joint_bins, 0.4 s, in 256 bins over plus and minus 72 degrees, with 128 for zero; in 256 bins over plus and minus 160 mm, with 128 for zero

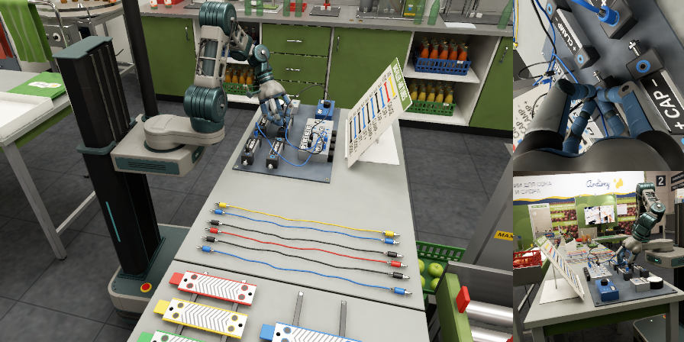R joints 3 -80 20 119 49 50 -49, 456 189 926, 41 -40 -82, 8 91 -40, 12, tips 0 -19 156, 10 0 154, 0 12 154, -19 0 157. Torso joints 567. Base. Camera 572 -1043 1584, -14 80 -59, 99 17 -1

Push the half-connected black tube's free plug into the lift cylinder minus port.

128 128 129 128 127 127 129 0 128 130 127 126 128 127 128 126 127 130 128 127 128 128 128 128
